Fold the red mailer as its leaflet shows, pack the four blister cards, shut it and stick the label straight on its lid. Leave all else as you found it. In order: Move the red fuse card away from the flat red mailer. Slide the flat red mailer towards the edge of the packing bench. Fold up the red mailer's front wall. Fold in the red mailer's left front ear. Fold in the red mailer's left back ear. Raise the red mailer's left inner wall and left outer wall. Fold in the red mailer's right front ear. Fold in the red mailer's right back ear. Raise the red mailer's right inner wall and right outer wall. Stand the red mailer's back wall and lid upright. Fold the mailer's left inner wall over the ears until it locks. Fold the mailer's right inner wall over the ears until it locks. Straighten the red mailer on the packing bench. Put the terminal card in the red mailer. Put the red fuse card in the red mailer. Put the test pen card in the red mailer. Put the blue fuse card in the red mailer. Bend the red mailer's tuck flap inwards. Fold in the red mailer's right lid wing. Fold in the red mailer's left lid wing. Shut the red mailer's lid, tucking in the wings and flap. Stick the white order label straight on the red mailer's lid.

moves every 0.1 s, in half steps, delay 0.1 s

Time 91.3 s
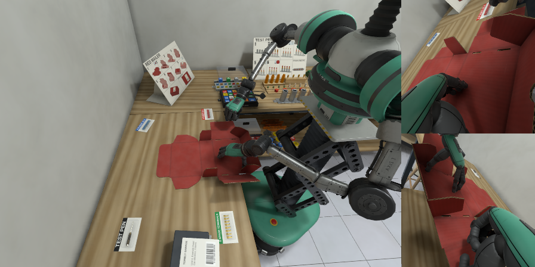C544 R543670446484597481437475426005t516519607i519532579m506544574r490540567l479539559e610583525 L535674384498600501576502435096t516509623i521395624m504391624r487393622l472397603e617626312

R526560504497512501500e540550489 Lm501505502
R507554504499510502500
R483546501 Lm501506502
R460528496
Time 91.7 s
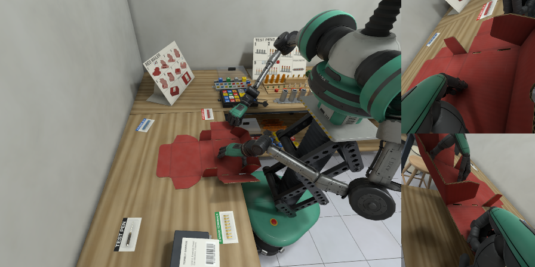C544 R544681446482596481433474430005t516519607i519532579m506544574r490540567l479539559e614592523 L535674384498600501576502435096t516509622i521395624m504391625r487393622l472397603e617626312

R447510495 Lt499499500m501507502
R462494493501492498500
R488484497503486499500 Lm501508503
R498478499503484499500
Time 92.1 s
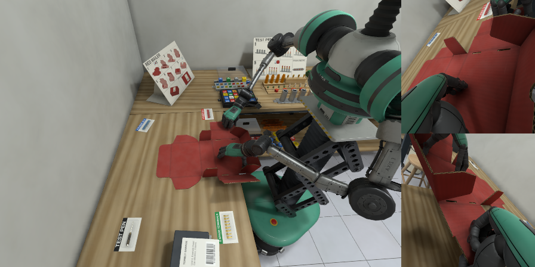C544 R537681445483597481437474427005t517518607i519532579m506544574r490540567l479539559e604590522 L535674384498600501576502435096t517509622i521395624m503391625r487393622l472397603e618626312

R502480501502482497500
R500480500502482497500 Lm502509502
R501480503504482498500 Lt498499500
R503482499504480498500 Lm503510502
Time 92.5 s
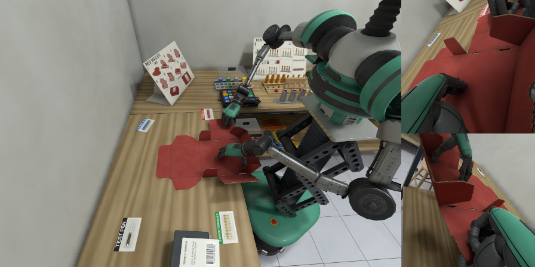C544 R538677445486597481446476419005t518518607i519532579m506544574r490540567l479539559e595579522 L535674384497600501576503435096t517509622i521395624m503391625r487393622l472397603e618626312

R502482501504478498500 Lm503510502
R504476500505472496500 Lm503511502
R504468500506466494500e450438478
R504464498508464495500e471450486
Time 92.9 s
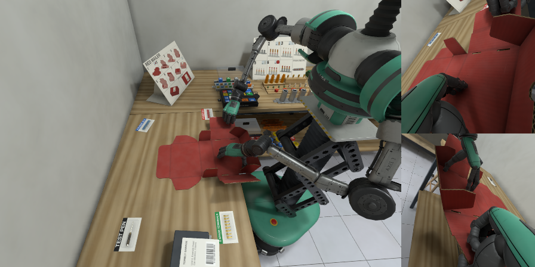C544 R539671445491598481462479410005t518518607i519532579m506544574r490540567l479539559e586567519 L535674384497600501576503435096t517509622i521395624m503392625r487393622l472397603e618626312

R507466493508464495500e482464491 Lt496499500m503511502
R504460486508468495500e483472489
R497452475508476495500e485468490 L508522495
R492446460507492497500e484468488
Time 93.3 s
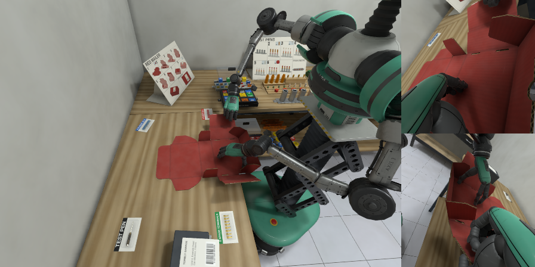C544 R540662443496599485482484403005t516518607i519532579m506544574r490540567l479539559e583560517 L535674384497600501576503435096t516509622i521395624m505396625r487393622l472397603e618626312

R490448444504506498500e484468488 Lm501506502
R486450432501514498500e474468477
R485460429501514498500e462470467 Lm501505502
R488474440500512500500e465474466 Lm501504502
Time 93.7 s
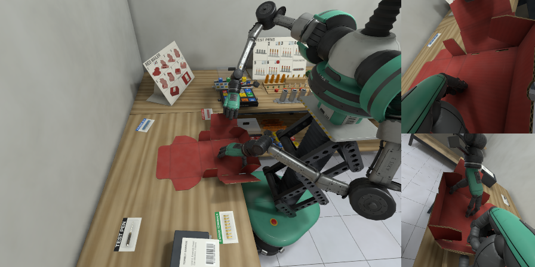C544 R537652429496599487475487404005t516518607i519532579m506544574r490540567l479539559e577553512 L535674384497600501576503435096t516509622i521395624m505396625r487393622l472397603e618626312

R490486451500510500500e468480468
R493496458501508498500e469488467 Lm500503502
R497494451497506498500e474496474 L506522494
R514498440493498496500e497562508 Lm500502502e499502502
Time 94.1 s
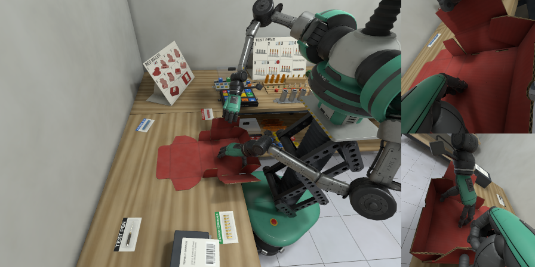C544 R536649419496599487470486406006t515518607i519533578m506544574r490540567l479539559e570550505 L535674384497600502576503435096t515508622i521395624m505396626r487393622l472397603e618626312

R501498461497500498500e531616541 Lm500502501
R481506493503510502500e548626544
R480504495502510504500e545612526 Lm500501501
R485504490501508503500i500500499e543604510 Lm500501501
